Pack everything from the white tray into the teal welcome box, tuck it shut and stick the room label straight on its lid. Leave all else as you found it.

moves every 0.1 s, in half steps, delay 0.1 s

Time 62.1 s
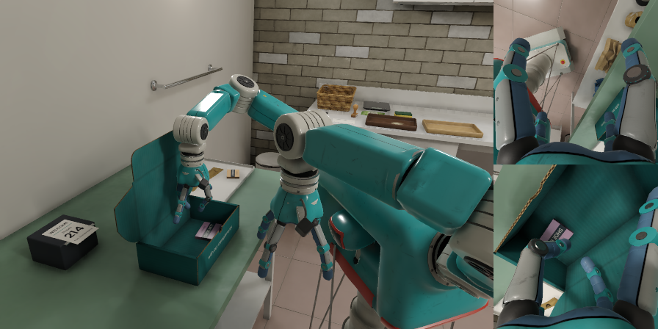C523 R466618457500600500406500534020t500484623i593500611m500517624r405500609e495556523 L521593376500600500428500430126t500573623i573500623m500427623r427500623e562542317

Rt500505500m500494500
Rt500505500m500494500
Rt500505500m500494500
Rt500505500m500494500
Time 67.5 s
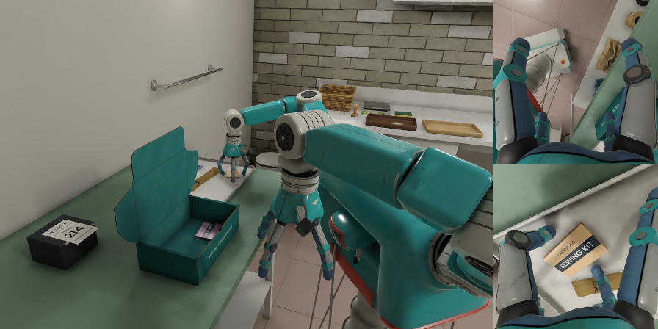C523 R488644570500600500400500497068t500459623i593500611m500540623r405500609e559577578 L521593376500600500428500430126t500573623i573500623m500427623r427500623e562541317

R502498499
hold
R501498502
hold
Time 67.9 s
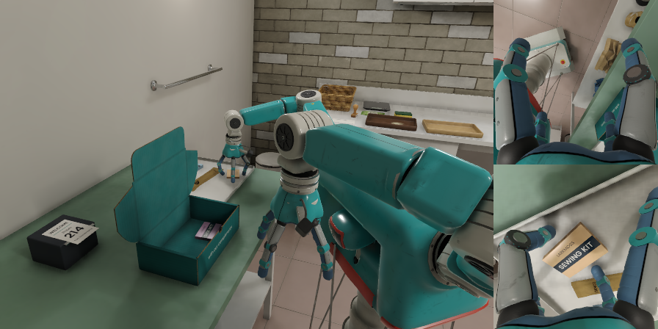C523 R488644570500600500400500497067t500459623i593500611m500540623r405500609e559577578 L521593377500600500428500430126t500573623i573500623m500427623r427500623e562541317

hold
Rm500500501
Rt500505500m500495501
Rm500495500
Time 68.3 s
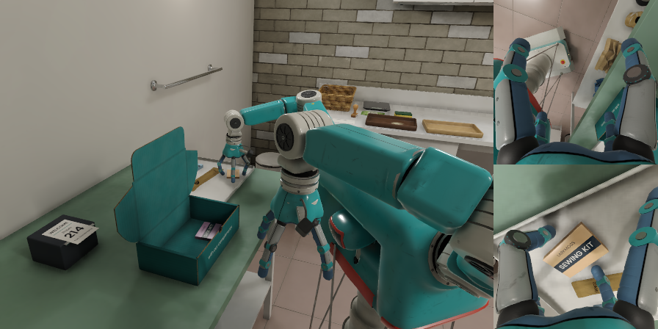C523 R488644570500600500400500497067t500459623i593500611m500540623r405500609e559577578 L521593376500600500428500430126t500573623i573500623m500427623r427500623e562541317

Rt500505500m500495500
Rt500505500m500494500
Rt500506500m500495500
Rt500506500m500495500
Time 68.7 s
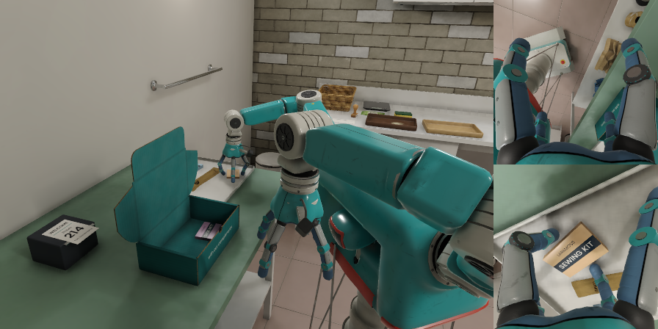C523 R488644570500600500400500497056t500466623i593500611m500535623r405500609e559577578 L521593376500600500428500430126t500573623i573500623m500427623r427500623e562541317

Rt500506500m500495500
Rt500506500m500495500
Rt500503500m500498500
Rt500504498i502500498m500494498r501500500
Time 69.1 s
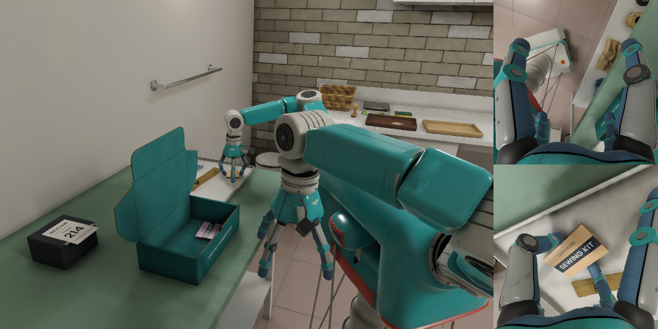C523 R488644570500600500400500497048t500471624i593500611m500532624r405500609e559577578 L521593376500600500428500430126t500573623i573500623m500427623r427500623e562541317

Ri500500499m500493498r502500502
Rt500504498i499500501m500492498r503500502
Rm500493499r502500501
Rr501500501
